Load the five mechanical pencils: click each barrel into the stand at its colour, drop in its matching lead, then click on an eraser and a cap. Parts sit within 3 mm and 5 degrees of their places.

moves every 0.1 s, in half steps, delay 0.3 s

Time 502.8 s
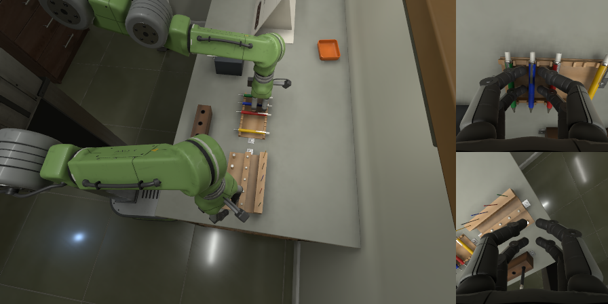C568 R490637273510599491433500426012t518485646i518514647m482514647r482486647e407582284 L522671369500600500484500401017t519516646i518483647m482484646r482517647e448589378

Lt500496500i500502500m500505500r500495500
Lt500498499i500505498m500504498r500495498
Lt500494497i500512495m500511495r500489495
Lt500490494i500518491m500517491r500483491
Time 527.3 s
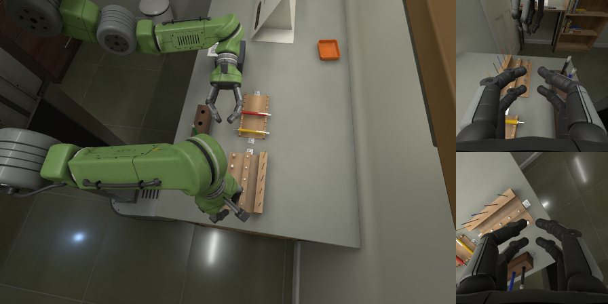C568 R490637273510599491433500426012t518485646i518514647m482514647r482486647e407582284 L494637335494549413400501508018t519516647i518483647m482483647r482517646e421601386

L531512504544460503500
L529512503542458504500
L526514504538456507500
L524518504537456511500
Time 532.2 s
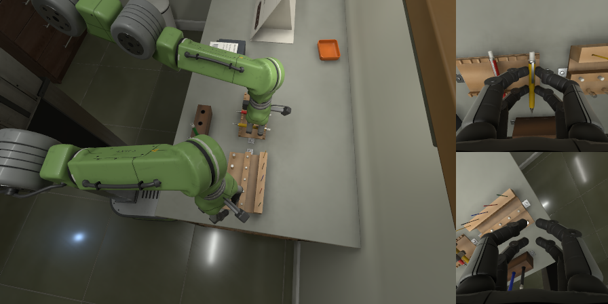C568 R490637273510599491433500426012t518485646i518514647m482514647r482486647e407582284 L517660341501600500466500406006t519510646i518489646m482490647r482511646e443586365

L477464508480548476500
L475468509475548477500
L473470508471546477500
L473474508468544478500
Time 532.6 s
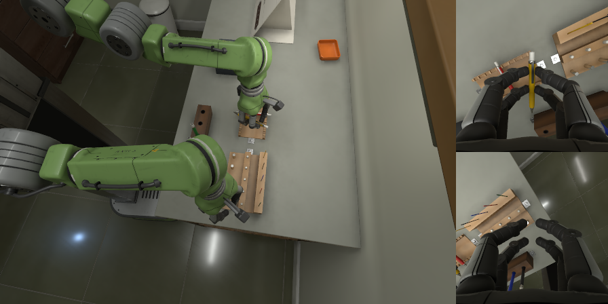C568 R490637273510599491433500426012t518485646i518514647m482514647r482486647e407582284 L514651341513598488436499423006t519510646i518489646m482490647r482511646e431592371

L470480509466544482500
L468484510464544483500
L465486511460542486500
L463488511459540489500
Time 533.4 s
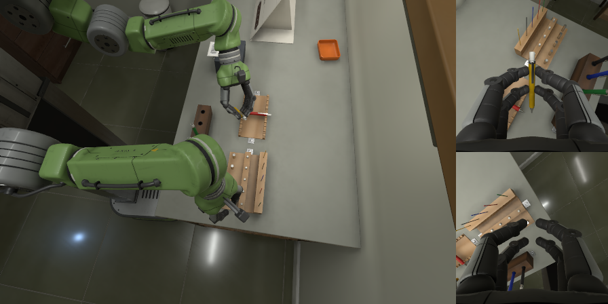C568 R490637273510599491433500426012t518485646i518514647m482514647r482486647e407582284 L501642343513574434403495476006t519510646i518489646m482490647r482511646e416600384

L450500512443510502500
L443502511442502504500t499488495m500518492r500484492
L441502512442500504500
L442504510446500504500
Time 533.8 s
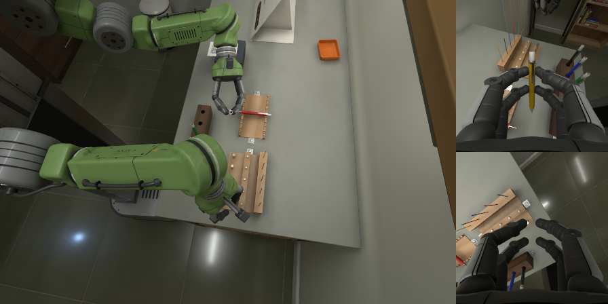C568 R491637273510599491433500426012t518485646i518514647m482514647r482486647e407582284 L492641345501545411401491494006t519510646i518489646m482490647r482511646e416602389

L442506509455500505500
L445506507465500505500
L449504507479500504500
L455502505
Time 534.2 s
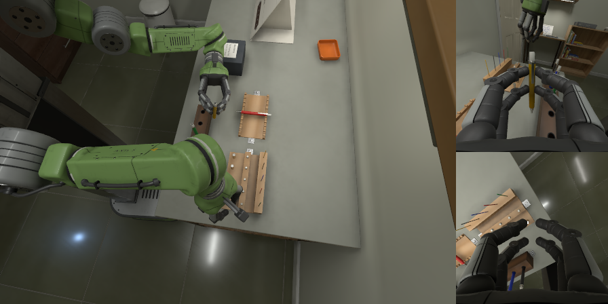C568 R490637273510599491433500426012t518485646i518514647m482514647r482486647e407582284 L481641347501509400401487497006t518510647i518489646m482490647r482511646e411606390

L468500504498502504500
L484498502
hold
hold
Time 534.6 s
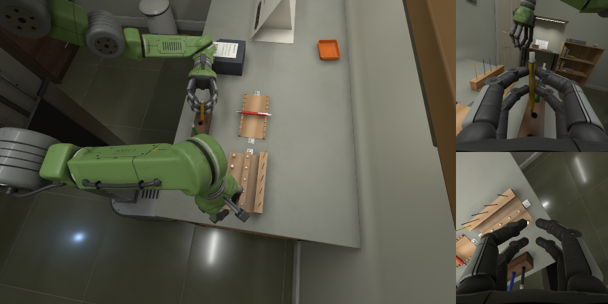C568 R490637273510599491433500426012t518485646i518514647m482514647r482486647e407582284 L472641348502500400401485498006t518510647i518489646m482490647r482511646e405607390

hold
L498500499
hold
hold
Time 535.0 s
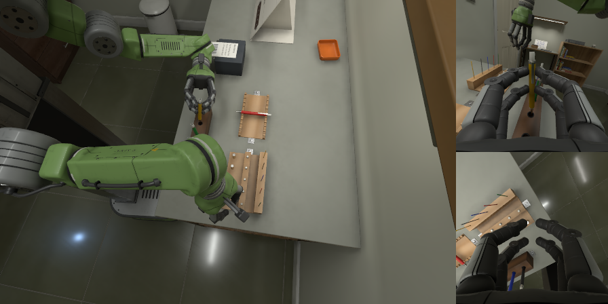C568 R491637273510599491433500426012t518485646i518514647m482514647r482486647e407582284 L472641348501500400401484499006t518510647i518489646m482490647r482511646e405607390

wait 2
L494510498499500497500
L493522497500500494500
L491526496
L494522500
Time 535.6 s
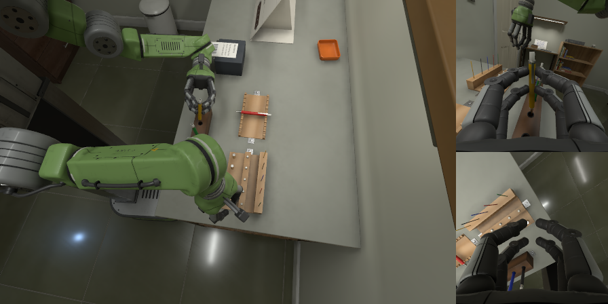C568 R490637273510599491433500426012t518485646i518514647m482514647r482486647e407582284 L472641348501500400401484499006t518510647i518489646m482490647r482511646e405607390

L494520500
L496516500
L496512500502500501500
L496508500
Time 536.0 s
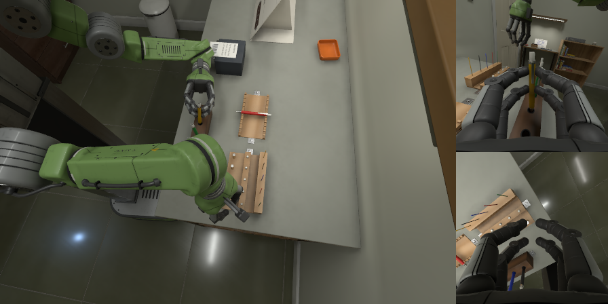C568 R490637273510599491433500426012t518485646i518514647m482514647r482486647e407582284 L470647348501500400401487499006t518510647i518489646m482490647r482511646e406609390

L498504499
L498502499501500498500
L496500500499500491500
L491500501500500485500
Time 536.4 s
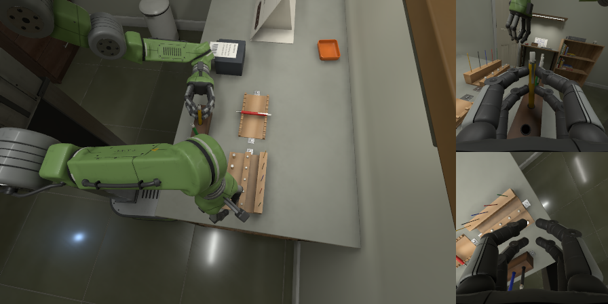C568 R491637273510599491433500426012t518485646i518514647m482514647r482486647e407582284 L470649348501501400401487499006t518510647i518489646m482489647r482511646e406609390

L489502500501500481500
L487502499501500481500
L489502500499500487500
L494502500499500493500
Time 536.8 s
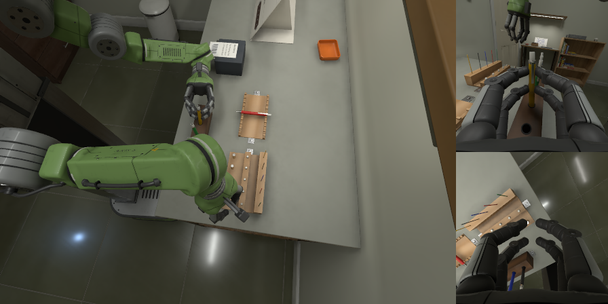C568 R490637273510599491433500426012t518485646i518514647m482514647r482486647e407582284 L469649348501501400400494499006t518510647i518489646m482489647r482511646e405610390

hold
hold
hold
Lt500494498i499509497m499509497r499492497
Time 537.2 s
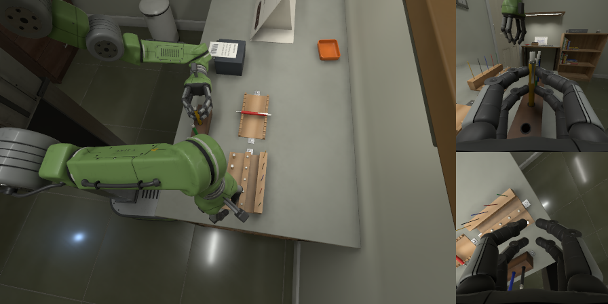C568 R490637273510599491433500426012t518485646i518514647m482514647r482486647e407582284 L468650348501501400400502499006t518510647i518489646m482489647r482511646e404610389

Lt500499500i500501500m500501500r500499500
Lt500501500i500499500m500499500r500501500
Lt500501500i500498500m500499500r500501500
Lt500502499i500498499m500498499r500502499
Lt500503499i500498499m500498499r500502499
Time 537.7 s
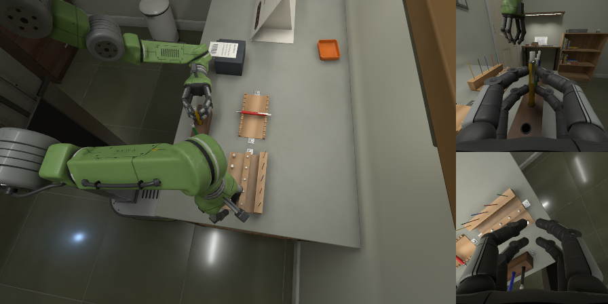C568 R490637273510599491433500426012t518485646i518514647m482514647r482486647e407582284 L468650348501501400400502499009t518512647i518487647m482488648r482513646e404610389

Lt500504499i500496499m500495499r500505500
Li500497500m500496500r500503501
Lt500502500
hold
L497482501
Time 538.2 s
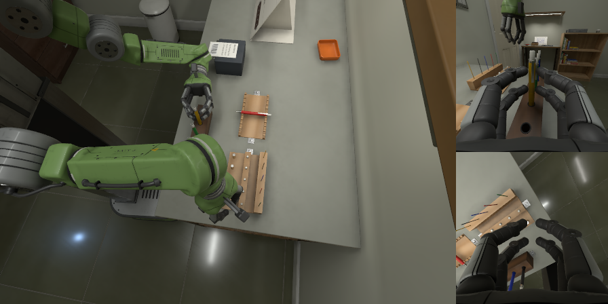C568 R491637273510599491433500426012t518485646i518514647m482514647r482486647e407582284 L468650348501501400400502499016t518516646i518484646m482484647r482516646e404610389

L497450501
L497426501
L497418501
L500428500
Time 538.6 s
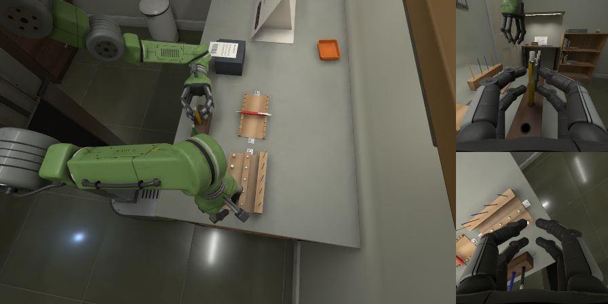C568 R491637273510599491433500426012t518485646i518514647m482514647r482486647e407582284 L468648348501501400400502499018t518517646i518483646m482483647r482517647e402609389

L504446500
L513468499
L522484500
L520494500
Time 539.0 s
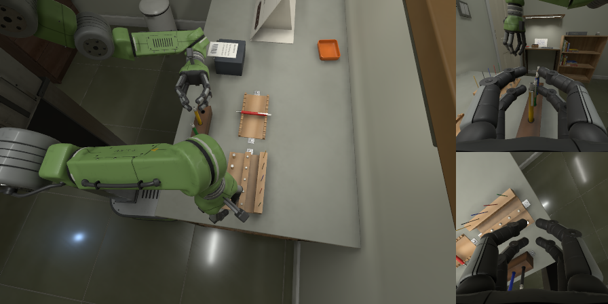C568 R490637273510599491433500426012t518485646i518514647m482514647r482486647e407582284 L468633348502501400400502499018t518517646i518483646m482483647r482517647e398606387

L511500500
L502504501
L498510499
L496514498
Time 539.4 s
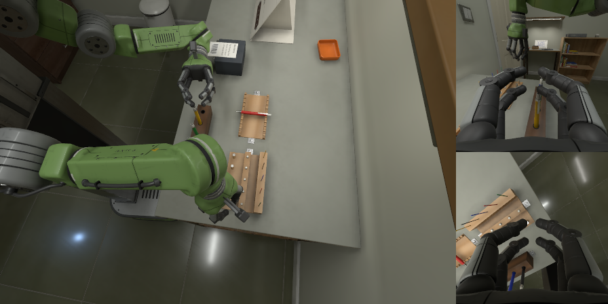C568 R491637273510599491433500426012t518485646i518514647m482514647r482486647e407582284 L472630348501501400400502499018t518517646i518483646m482483647r482517647e402605388

L498516499
L497520501r500501500
L498522499
L496526498
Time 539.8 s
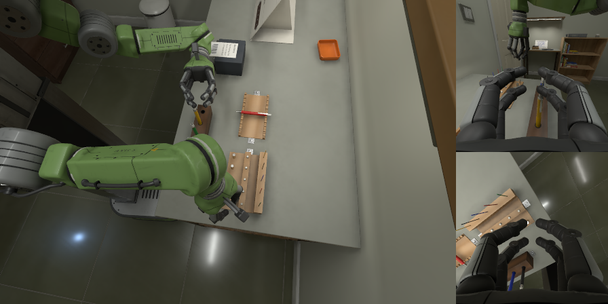C568 R490637273511599491433500426012t518485646i518514647m482514647r482486647e407582284 L472632348501500400400502499018t518517646i518483646m482483647r482516646e402606389

L494528498r500502501
L493530497r500503501
L494530498
L494526498r500504502
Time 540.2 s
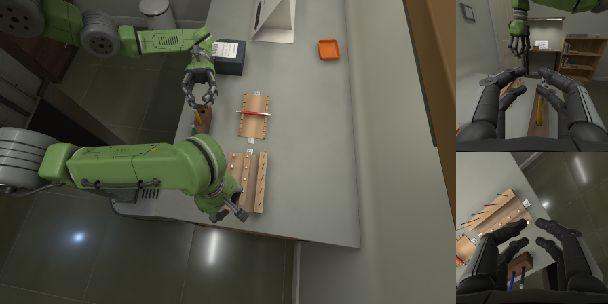C568 R490637273511599491433500426012t518485646i518514647m482514647r482486647e407582284 L473635348501500400400502499018t518517646i518483646m482483647r482515646e404607389

hold
L491516496
Lr500504501
hold
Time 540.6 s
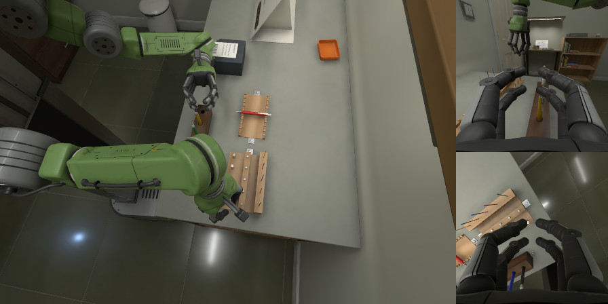C568 R490637273511599491433500426012t518485646i518514647m482514647r482486647e407582284 L473637348502499400400502498018t518517646i518483646m482483647r482516646e405607389

hold
L493498497r500505502
L499484497
L532480496510500498500r500507502
L566486493518500499500r500503501
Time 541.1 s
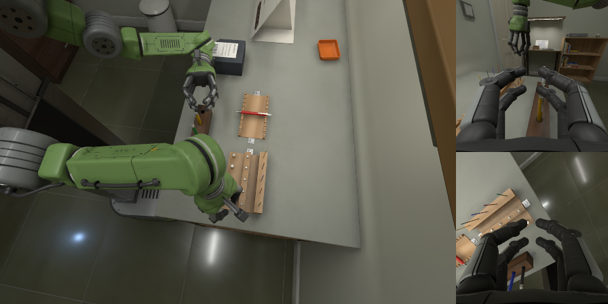C568 R490637273511599491433500426012t518485646i518514647m482514647r482486647e407582284 L473637348502499400400501498018t518517646i518483646m482483647r482515646e404607389

L580494496535500499500r500498499
L577498502552500500500
L570500508561498499500r500497499
L563502509563496500500
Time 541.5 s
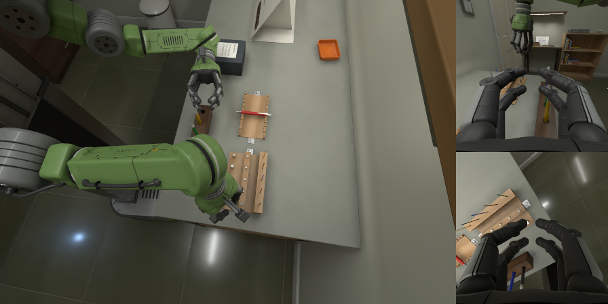C568 R490637273510599491433500426012t518485646i518514647m482514647r482486647e407582284 L481635347501508400400501499018t518517646i518483646m482483647r482521648e412605390

L555506508562490502500
L550506510558482502500
L543510511552472504500
L537510511549462507500
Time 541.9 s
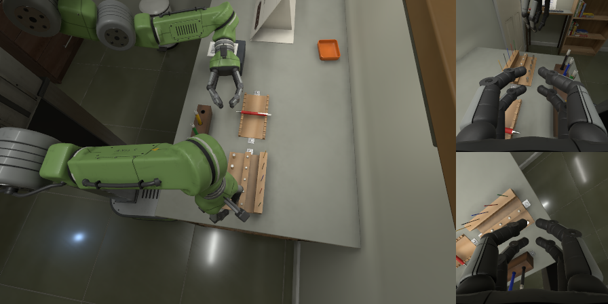C568 R491637273510599491433500426012t518485646i518514647m482514647r482486647e407582284 L496637349501548412400501499018t518517646i518483646m482483647r482518647e420600389

L533514509546458508500
L530516510543456511500
L530518510540454514500
L528522510539452516500e523492475
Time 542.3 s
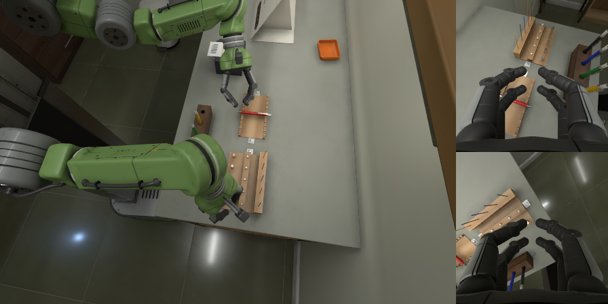C568 R491637273510599491433500426012t518485646i518514647m482514647r482486647e407582284 L505640352514576437402500479018t518517646i518483646m482483647r482517647e420598386

L527526509535452519500e533488473
L525528508534452523500e544482473
L522530509531452524500e555474473
L520532510527450524500e562472471
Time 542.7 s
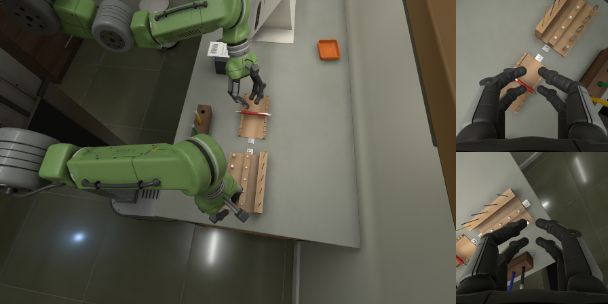C568 R490637273510599491433500426012t518485646i518514647m482514647r482486647e407582284 L512645355520592466414500449018t518517646i518483646m482483647r482517647e424596381

L520536510523448527500e569464475
L518540510520448526500e573462476
Re503500499 L514544508512448518500e558474485
L510548508505448509500
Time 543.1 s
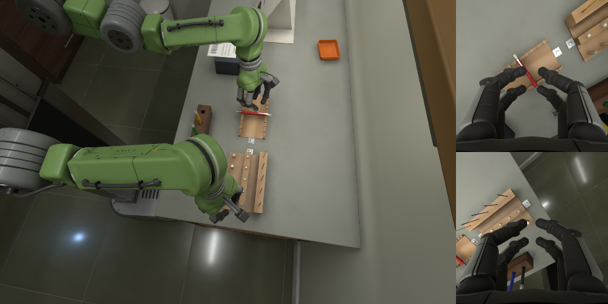C568 R491637273510599491433500426012t518485646i518514647m482514647r482486647e407582284 L517651358510599491437499423018t518517646i518483646m482483647r482517647e436590376

L504550506501452503500
L500546504501460498500
L499540502501476498500
L497532501499490497500
